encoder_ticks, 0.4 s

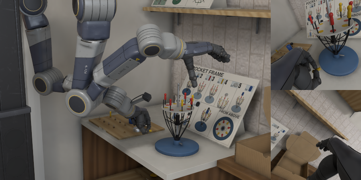R joints -74 15 135 137 45 -78 -46, 380 -360 377, 57 -9 -82, 81 -14 57, 96, tips 15 -12 123, 21 106 124, 4 106 125, -13 107 122, -28 104 102. L joints -15 12 -55 74 -41 -79 118, 413 -50 86, 33 -19 -93, -80 -58 -17, 0, tips 17 -36 106, 19 -54 108, 7 -43 67, -10 -41 60, -21 -40 54. Torso joints 716. Base. Camera -487 -1110 597, 60 76 -24, 78 -62 0
1209,2213,3584,3608,2559,1156,1527,96,15,-12,123,21,106,124,4,106,125,-13,107,122,-28,104,102,1879,2183,1427,2892,1576,1153,3394,0,17,-36,106,19,-54,108,7,-43,67,-10,-41,60,-21,-40,54,716,0,0,2048

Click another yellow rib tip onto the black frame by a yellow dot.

1209,2213,3584,3608,2558,1157,1527,96,15,-12,123,21,106,124,4,106,125,-13,107,122,-28,104,102,1961,2100,1405,2987,1429,1216,3189,0,18,-39,105,19,-51,107,7,-44,67,-10,-42,60,-21,-40,55,716,0,0,2048
